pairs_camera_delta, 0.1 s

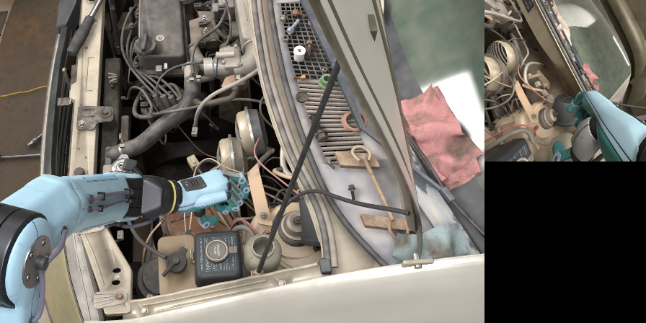R -23 90 1229, 49 54 68, 77 -64 -3, 38, tips 15 11 114, 15 83 115, 6 44 74, -10 40 66, -21 39 60. Camera 2007, -1 -50 -87

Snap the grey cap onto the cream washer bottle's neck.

position x=-12 y=+27 z=+18 rotation rx=-8.4 ry=-5.9 rz=-6.3 grip=+1 thumb thumb_x=+0 thumb_y=+0 thumb_z=+0 index index_x=+0 index_y=+0 index_z=+0 middle middle_x=+1 middle_y=+0 middle_z=+0 ring ring_x=+0 ring_y=+0 ring_z=+1 little little_x=+1 little_y=+0 little_z=+0
